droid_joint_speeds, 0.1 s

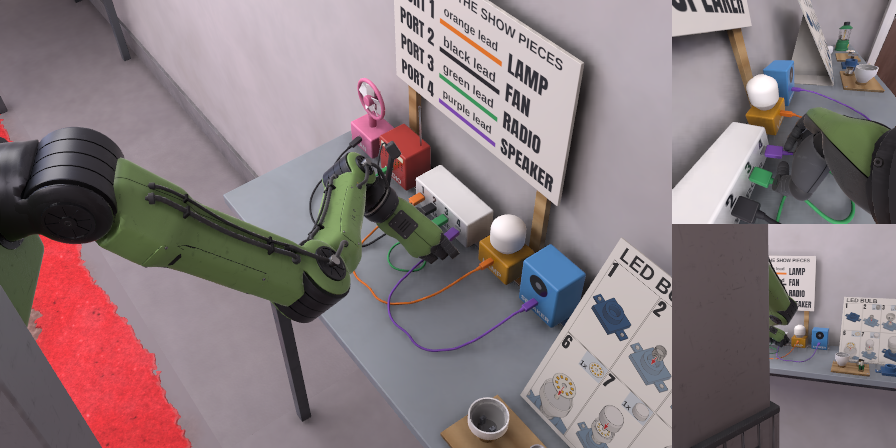R joints -1 43 75 -89 158, 344 -628 23, 34 -47 -82, -87 -49 -8, 9, tips 17 30 106, 18 65 108, 7 44 73, -10 40 65. Torso joints 824. Base. Camera -597 -464 1127, 67 1 -74, -7 -99 -8

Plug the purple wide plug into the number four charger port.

[-0.09, 0.03, 0.04, 0.05, 0.08, 0.93, 0.005, 0.025, 0.000, 0.000, -0.024, 0.001, 0.000, -0.003, 0.012, 0.000, 0.000, 0.000, 0.000, 0.000, 0.000, 0.00]
